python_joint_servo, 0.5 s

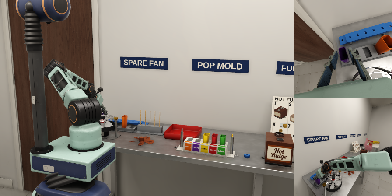R joints -61 65 -54 79 -119 -22 -8, 728 314 104, 67 3 -74, 5 -100 0, 42. Torso joints 337. Base. Camera -984 -654 615, 92 34 -20, 35 -94 0
arm.servo_j([-1.069, 1.132, -0.943, 1.370, -2.078, -0.381, -0.142])
arm.gripper.move(0.042)
torso.move(0.337)
base.move(0.000, 0.000, 0.000)

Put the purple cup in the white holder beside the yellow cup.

arm.servo_j([-1.066, 1.135, -0.936, 1.372, -2.073, -0.370, -0.148])
arm.gripper.move(0.024)
